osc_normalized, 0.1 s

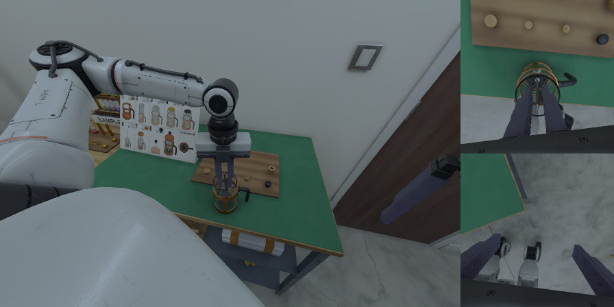R 422 -128 235, 0 0 -100, 0 -100 0, 128. L 347 273 122, 0 0 -100, 67 -74 0, 17. Base. Head 42 40. Camera 133 57 492, 57 51 -64, 67 -74 0

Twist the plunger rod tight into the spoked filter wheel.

[0.000, 0.000, 0.000, 0.000, 0.000, 0.000, -1.00, 0.000, 0.000, 0.000, 0.005, 0.000, 0.255, 0.73, 0.000, 0.000, 0.000, 0.000, 0.000]
